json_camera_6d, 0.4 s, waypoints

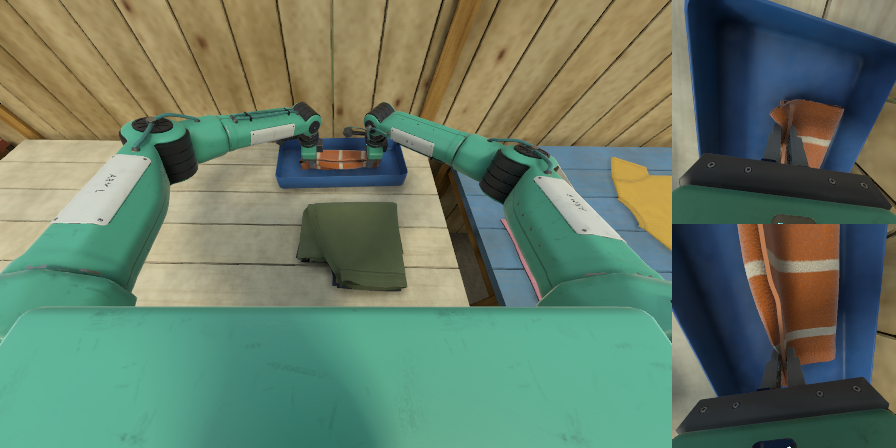R 126 -232 846, -1 35 94, -3 -94 35, 9. L -91 -232 846, -1 35 94, -3 -94 35, 9. Base. Head 0 58. Camera 1438, 0 -53 -85
{"right": {"position": [0.126, -0.232, 0.846], "rotation": [-1.000, 0.023, -0.014, -0.027, -0.938, 0.345], "gripper": 0.009}, "left": {"position": [-0.091, -0.232, 0.846], "rotation": [-1.000, 0.024, -0.019, -0.029, -0.937, 0.349], "gripper": 0.009}, "base": [0.000, 0.000, 0.000], "head": [0.000, 1.011]}

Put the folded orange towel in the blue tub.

{"right": {"position": [0.126, -0.230, 0.847], "rotation": [-1.000, 0.023, -0.010, -0.025, -0.926, 0.377], "gripper": 0.005}, "left": {"position": [-0.091, -0.230, 0.847], "rotation": [-1.000, 0.023, -0.020, -0.029, -0.927, 0.375], "gripper": 0.005}, "base": [0.000, 0.000, 0.000], "head": [-0.001, 1.009]}
